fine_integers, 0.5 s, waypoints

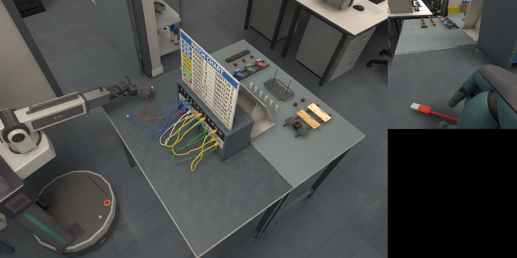R 793 -93 58, 45 40 -80, 66 -75 -1, 10, tips 15 27 122, 15 68 123, 7 37 86, -8 32 78, -18 32 70. Base. Camera 28 -1194 1400, 44 40 -80, 67 -74 0
79283,-9282,5776,-26054,-9739,-8611,993,1517,2741,12184,1520,6795,12281,653,3672,8623,-843,3160,7821,-1833,3246,7036,0,0,0

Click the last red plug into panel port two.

83988,-7016,2559,-26057,-9794,-8652,1065,1489,2707,12187,1472,6799,12242,653,3679,8637,-847,3159,7815,-1833,3206,6987,-4,49,-1
